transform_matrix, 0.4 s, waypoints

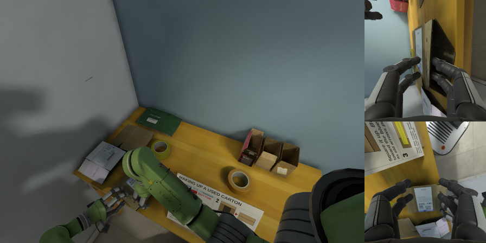R 373 38 158, 0 0 -100, -55 84 0, 55, tips 18 -36 147, 18 36 147, -18 36 147, -18 -36 147. L 435 170 68, 52 -77 -37, -21 31 -93, 19, tips 18 17 147, 18 -18 147, -18 -17 147, -18 18 147. Base. Camera 110 -19 835, 66 -17 -73, -25 -97 0
right matrix: -0.838 -0.546 -0.001 0.373 -0.546 0.838 -0.001 0.038 0.001 -0.001 -1.000 0.158; gripper: 0.055; thumb: 0.018 -0.036 0.147; index: 0.018 0.036 0.147; middle: -0.018 0.036 0.147; ring: -0.018 -0.036 0.147
left matrix: -0.830 -0.207 0.517 0.435 -0.557 0.309 -0.771 0.170 0.000 -0.928 -0.372 0.068; gripper: 0.019; thumb: 0.018 0.017 0.147; index: 0.018 -0.018 0.147; middle: -0.018 -0.017 0.147; ring: -0.018 0.018 0.147
base: 0.000 0.000 0.000

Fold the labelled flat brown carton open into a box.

right matrix: -0.838 -0.546 0.000 0.373 -0.546 0.838 -0.001 0.038 0.001 -0.001 -1.000 0.158; gripper: 0.056; thumb: 0.018 -0.036 0.146
left matrix: -0.831 -0.207 0.517 0.414 -0.557 0.308 -0.771 0.202 0.000 -0.929 -0.371 0.099; gripper: 0.026; thumb: 0.018 0.023 0.147; index: 0.018 -0.022 0.147; middle: -0.018 -0.023 0.147; ring: -0.018 0.022 0.147
